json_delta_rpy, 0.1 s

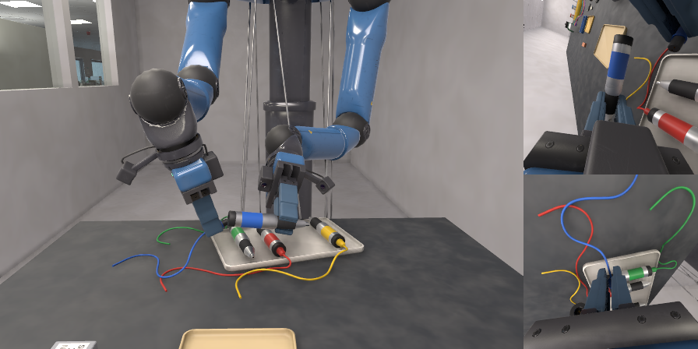R 621 -104 926, -24 24 -94, -89 -44 12, 10. L 629 19 939, 91 6 -41, -38 -26 -89, 19. Camera 1214 42 1158, -97 -10 -24, -10 99 -1

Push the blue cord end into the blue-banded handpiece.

{"right": {"position": {"x": 5.3, "y": 2.6, "z": 2.6}, "rotation": {"roll": -0.5, "pitch": 1.1, "yaw": -4.5}, "grip": 0.00}, "left": {"position": {"x": -4.6, "y": 3.5, "z": 7.3}, "rotation": {"roll": 8.2, "pitch": -4.1, "yaw": -2.8}, "grip": 0.00}}
